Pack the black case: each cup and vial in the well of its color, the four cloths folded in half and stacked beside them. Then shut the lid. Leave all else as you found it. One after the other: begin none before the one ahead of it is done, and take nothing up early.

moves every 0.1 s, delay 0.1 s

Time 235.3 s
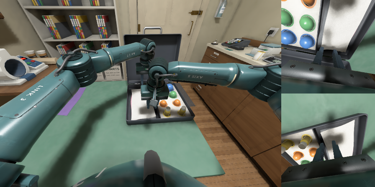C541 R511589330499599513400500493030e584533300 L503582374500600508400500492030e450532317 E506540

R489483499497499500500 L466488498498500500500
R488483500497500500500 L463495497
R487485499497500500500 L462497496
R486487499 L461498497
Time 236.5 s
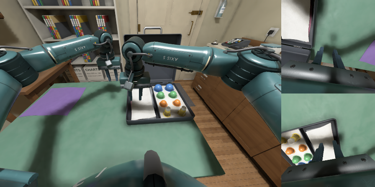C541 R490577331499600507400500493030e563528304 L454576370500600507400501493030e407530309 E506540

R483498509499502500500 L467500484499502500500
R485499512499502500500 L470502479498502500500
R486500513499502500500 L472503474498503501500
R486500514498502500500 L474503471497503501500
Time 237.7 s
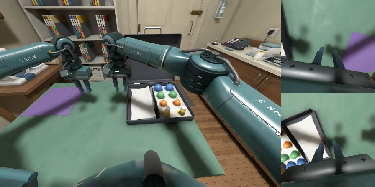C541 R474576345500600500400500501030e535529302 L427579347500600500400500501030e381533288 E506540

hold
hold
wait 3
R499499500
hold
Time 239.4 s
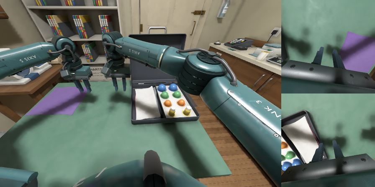C541 R473576346500600500400500501030e532529302 L427579347500600500400500501030e380533288 E506540

B495530507
B495533507
B495534507
B494536508
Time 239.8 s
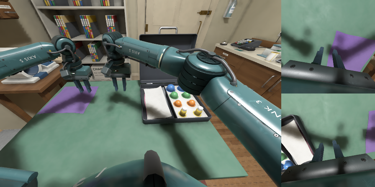C541 R473576346500600500400500501030e532529302 L427579347500600500400500501030e379533288 E506540

B494537508
R499500500 B494538508
B494538508
B494538509
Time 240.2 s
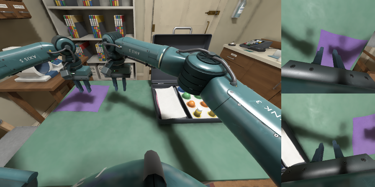C541 R473576346500600500400500501030e532529302 L427579347500600500400500501030e379533288 E506540

R500500500 B494537508
B495535508
B495533507
B495531507
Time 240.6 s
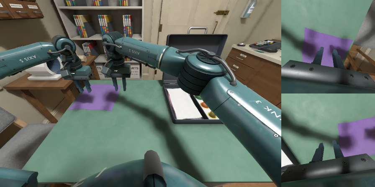C541 R473576346500600500400500501030e532529302 L427579347500600500400500501030e379533288 E506540

B496528506
B497524505
B497520504
B497517504
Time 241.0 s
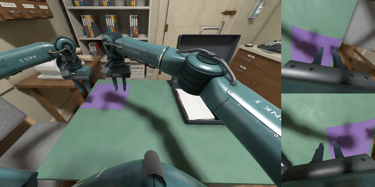C541 R473576346500600500400500501030e533529302 L427579347500600500400500501030e380533288 E506540

B498513503
B499508502
B499504501
hold
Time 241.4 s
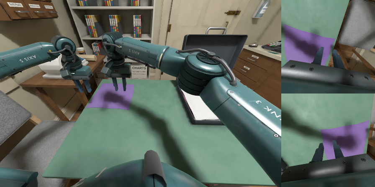C541 R473576346500600500400500501030e534529302 L427579347500600500400500501030e381533288 E506540

hold
L500500500
hold
hold
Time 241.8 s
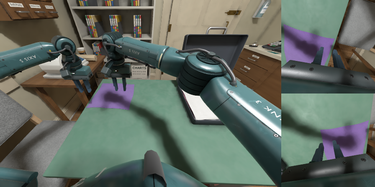C541 R473576346500600500400500501030e534529302 L427579347500600500400500501030e381533288 E506540

R500506500 L500506501
R501514500 L501512502
R501522500500501500500 L502519502500501500500
R501526500 L502523503
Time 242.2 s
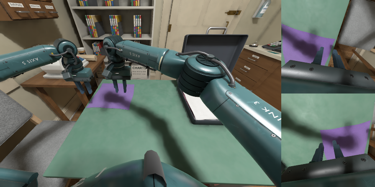C541 R473581346500600500400500502030e535532302 L428583347500600500400500502030e381535289 E506540

R501527501500501500500 L502526503
R501528501 L502525503500501500500
R501528500500501500500 L502525502
R501527500 L501525502
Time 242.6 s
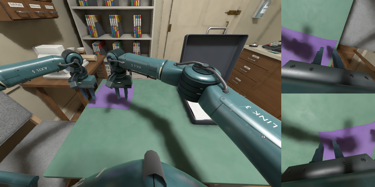C541 R474593346500600500400500503030e536538303 L428594348500600500400500503030e382538290 E506540

R501525501 L501523501
R500522500 L501519501
R500517500 L500515500
R500512500 L500511500
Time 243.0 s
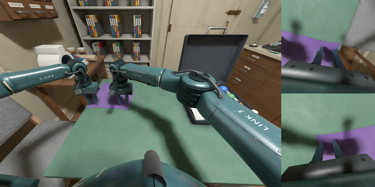C541 R474603346500600500400500503030e536543303 L428603349500600500400500503030e382541290 E506540

R500506500 L500506500
L500502500
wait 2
R500500500
R500501500 L500501500
R500502500 L500502500
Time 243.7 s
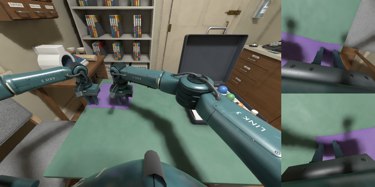C541 R474604346500600500400500503030e536544303 L428604349500600500400500503030e382542290 E506540

R500502500 L500502500
R500502500 L500502500
R500503500
hold
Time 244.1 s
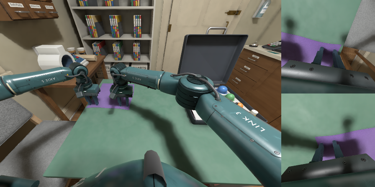C541 R474605346500600501400500503030e536544303 L428605349500600500400500503030e382542290 E506540

hold
R500502499 L501502499
R502502497 L502502497
R504502493 L504502493
R506502490 L506502489
R508502487 L508502487
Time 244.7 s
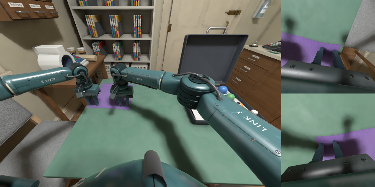C541 R475605344500600501400500503030e539544304 L429605347500600500400500503030e382542290 E506540

R510502485 L510502485
R511502484 L511502483
R511502483 L511502482
R511502483 L510502483
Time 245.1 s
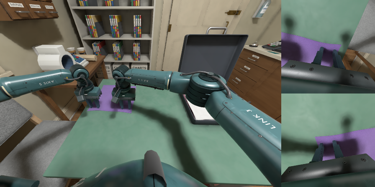C541 R479605339500600501400500503030e548543305 L433605341500600501400500503030e381542288 E506540

R511502483 L510502483
R512502483 L511502483
R512502483 L511502482
R512502483 L511502482
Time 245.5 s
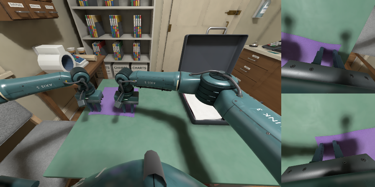C541 R483605332499600501400499503030e555542306 L438605335500600501400500503030e380542287 E506540

R511502483 L510502482
R511502483 L510502483
R511502483 L510502483
R511502483499501499500 L511502482
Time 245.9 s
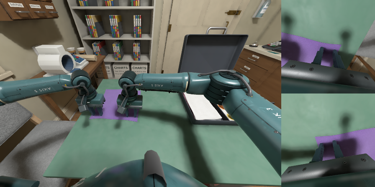C541 R487605325499600501400499503030e561542306 L442605328500600501400500503030e380542287 E506540

R511502482 L511502482
R512502482 L511502482
R512502483 L511502482
R511502484 L510502484
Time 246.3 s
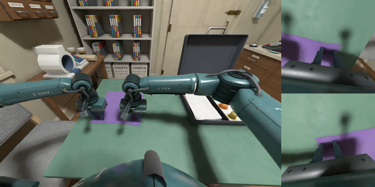C541 R491605319500600501400500503030e566541305 L446605321500600501400500503030e380543287 E506540

R509502486 L509502486
R507502488 L507502488
R506502491 L506502490
R504502494 L504502493
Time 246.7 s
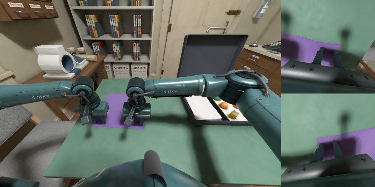C541 R495605314500600501400500503030e570541304 L449605316500600501400500503030e380543288 E506540

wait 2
R501502498
hold
R501500498 L501498498
R501496499 L501490498
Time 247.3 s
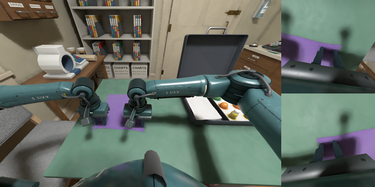C541 R495605313500600501400500504030e570541304 L450605315500600500400500503030e380543288 E506540

R501491499 L501483503500500500514
R500485500 L501481511
R499483500500500500514 L501484520
R499482500 L501488528500501500500
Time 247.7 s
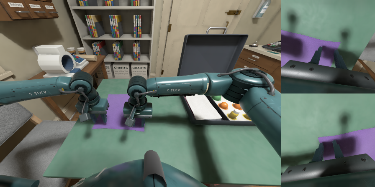C541 R495600312500600500400500504030e570538304 L450598318500600500400500503044e382541289 E506540

R498483500499501500500 L501492532
R497484501 L502494534
R494487501 L502494534
R491490501 L501494533500501500500
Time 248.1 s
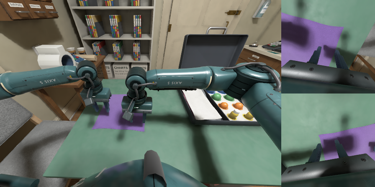C541 R494593313500600500400500505044e569535304 L451595332500600500400500504044e387540295 E506540

R488494502500501500500 L501494533e514495513
R485497503 L502494534e515493513
R484500503 L504495532
R483501502 L507496529500501499500
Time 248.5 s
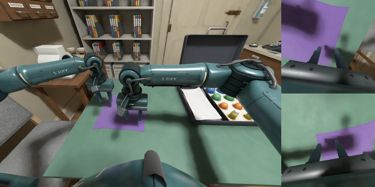C541 R489591314500600499400500506044e563534305 L451592346500600499400500505044e394538301 E506540

R482501503500500500500 L514497524
R482501503 L522499518
R483501503 L528501513
R483501502 L531502511
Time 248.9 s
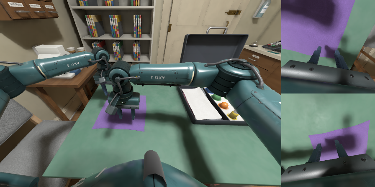C541 R481591315500600499400500506044e555534305 L459591356501600499400501506044e404538308 E506540

R483501502 L531502509
R485501502 L528501508
R488501502 L523501507
R491501502 L518501505
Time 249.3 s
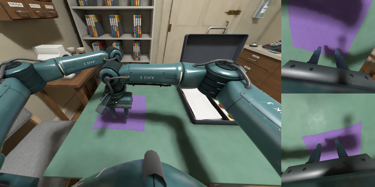C541 R474591316500600499400500506044e549535305 L471591360500600499400501506044e414538313 E506540

R494501501 L511501503
hold
L501500501
L500500500
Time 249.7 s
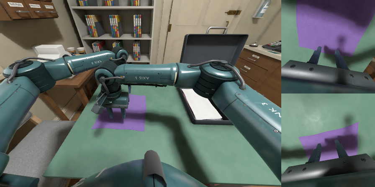C541 R472592316500600499400500506044e547535305 L475591361501600500400501506044e417538314 E506540

hold
hold
R500504500 L499504500
R500509501 L499509501
R499514501 L499515501
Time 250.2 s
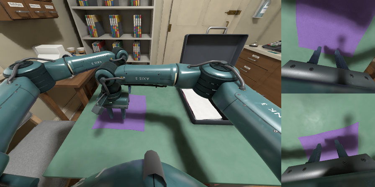C541 R472593316500600499400500506044e547536305 L475593361501600500400501506044e417539314 E506540

R499517500 L499518500500499500500
R500519500500499500500 L499519500
R500518500 L498518500
R500514500 L499514500500499501500
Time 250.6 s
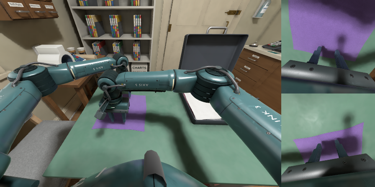C541 R472601316500600499400500505044e547540305 L474601361500600500400501505044e416542313 E506540

R499509500 L499509500
L500504500
R500501500
L500500500
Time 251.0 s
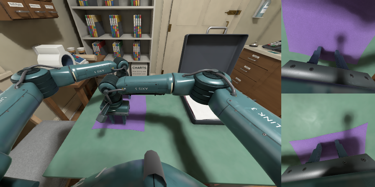C541 R472603316500600499400500505044e547541305 L474603361500600500400500504044e417543313 E506540

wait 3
R500501500 L500501500
R500502500 L500502500
R500503500 L500503500
R500504500 L500503500
R500504500 L500503500
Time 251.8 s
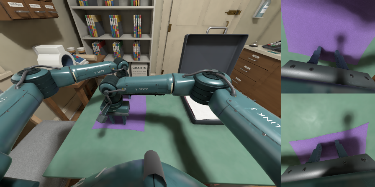C541 R472604316500600499400500505044e547542305 L474604361500600500400500504044e417544313 E506540

R500503500 L500504500
R500504500
hold
R500504500500500500500
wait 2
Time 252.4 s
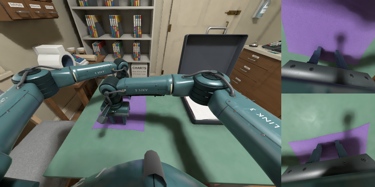C541 R472605316500600500400500505044e546542306 L474604361500600500400500504044e417544314 E506540

R500503500500500500494 L500504500500500500494
hold
hold
L500503500
R500503500500500500495 L500503500500500499494
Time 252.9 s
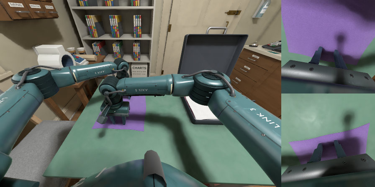C541 R472605316500600500400500505039e546542305 L474604361499600500400499504039e417544314 E506540

hold
hold
L500504500
R500503500500500500494 L500504500499500500496
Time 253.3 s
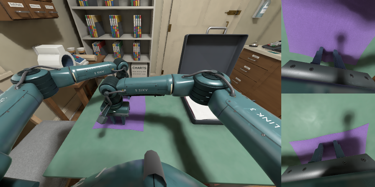C541 R472605316500600500400500505034e546542305 L474604361500600501400500504033e416544314 E506540

hold
R500504500
hold
R500503500499500500494 L501503500500501500494
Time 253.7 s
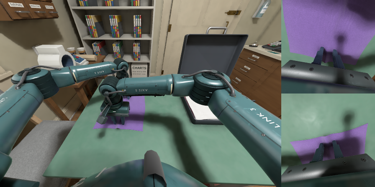C541 R472605316500600500400500505029e546542305 L474604361500600500400500504029e417544314 E506540

hold
hold
L500504500
R500504500500500500495 L500504500500500499495
hold
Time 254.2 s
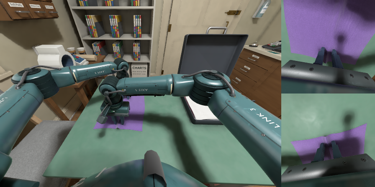C541 R472605316500600500400500505020e546542305 L474604361500600500400500505020e416544314 E506540

R500503500
hold
R500503500500500500494 L500503500499500500494
hold
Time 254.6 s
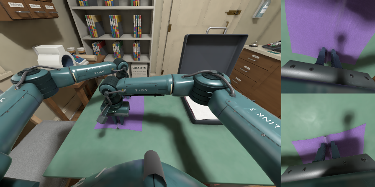C541 R472605316500600500400500505014e546542305 L474604361500600500400500505014e416544314 E506540

L500504501500500500500
R500504500
R500504500500500500495 L500504500500500500494
R500503500
hold
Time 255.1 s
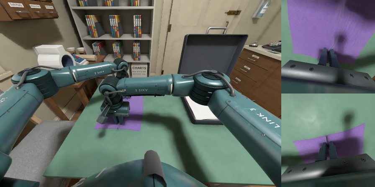C541 R472605316500600500400500505008e546542305 L474604361500600500400500504006e417544314 E506540

hold
R500504500499500500495 L500503501500500500495
hold
R500503499 L499504501
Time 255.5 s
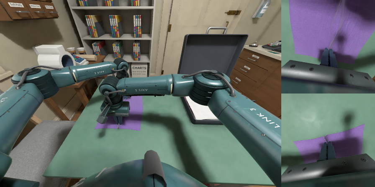C541 R472605317500600500400500505002e546542305 L474604361500600500400500505002e417544314 E506540

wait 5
R500499500 L499499501
R500494499 L499494501
R500487499 L500487501
R500482499 L500481500
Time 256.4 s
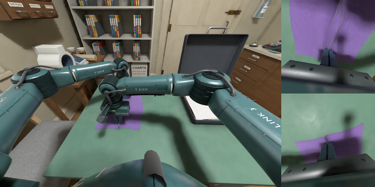C541 R472603316500600500400500505002e547540305 L474603361500600500400500505002e416543313 E506540

R499480500 L500480500
R500480500 L500480500
R500481499 L500481500
R500481500 L500481501
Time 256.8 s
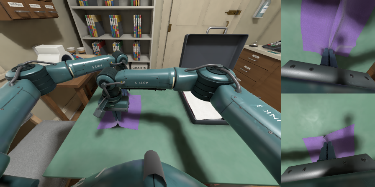C541 R472595316500600500400500505002e547536305 L474594361500600500400500504002e416539313 E506540

R500481500 L500481501
R500480500 L501481500
R500481499500499500500 L500481501
R500481500 L500481501
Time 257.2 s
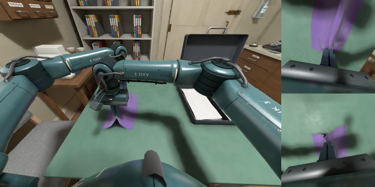C541 R472586316500600500400500505002e547532305 L474586361500600500400500504002e417535313 E506540

R500482502501499500500 L499481503501499500500
R500482504502499500500 L498482505502499500500
R500482505502498500500 L497484506502498500500
R501484507502498500500 L497484508503498500500
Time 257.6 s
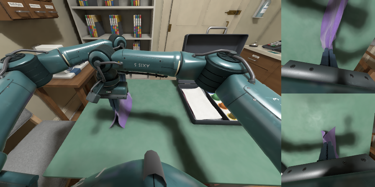C541 R472578318500600502400500503002e546527304 L473578362500600501400500503002e417532313 E506540

R501485510503497501500 L497484511504497500500
R501485512504496501500 L496485513504497500500
R501485513504496500500 L496485513505496500500
R501485513504497500500 L496486513505496500500
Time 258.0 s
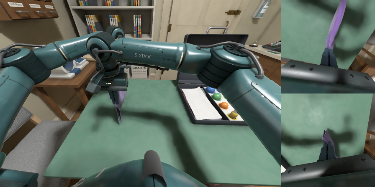C541 R473571322499600507400499498002e547524303 L472571367500600506400500499002e418529313 E506540

R501487512504497500500 L496487512505497500500
R501488511504497500500 L496489511504497500500
R501491508503497500500 L497492509503498500500
R500494505502498500500 L498494506502498500500
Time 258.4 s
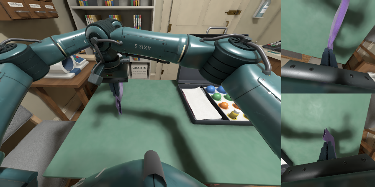C541 R473566327499599512400500494002e546521303 L470566372499599512400500494002e419526313 E506540

R500496503501499500500 L499497504
L499499502
hold
hold
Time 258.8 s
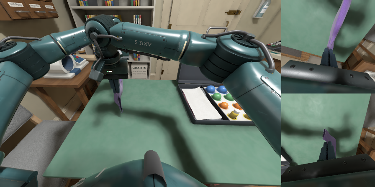C541 R473564328499599514400500492002e546520302 L470565373499599513400500492002e419526313 E506540

hold
B500497499
B501493499
B502488498
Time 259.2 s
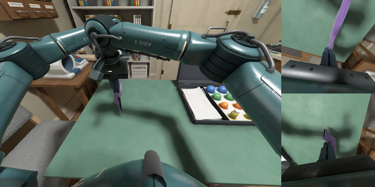C541 R473564328499599514400500492002e547520302 L470565373499599513400500492002e420526313 E506540

B502484497
B503480496
B503476495
B503473494
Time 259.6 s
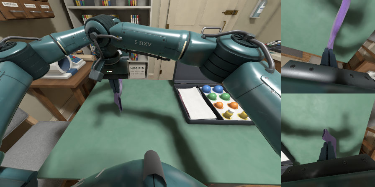C541 R473564328499599514400500492002e548520302 L470565373499599513400500492002e421526313 E506540

B504470494
B505468493
B505465493
B504464493
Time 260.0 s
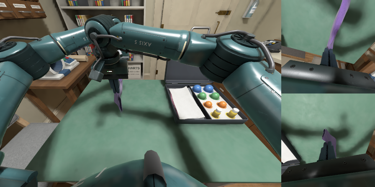C541 R473565328499599514400500492002e549520302 L470565373499599513400500492002e422526313 E506540

B504463493
B505462492
B505461492
B505462492
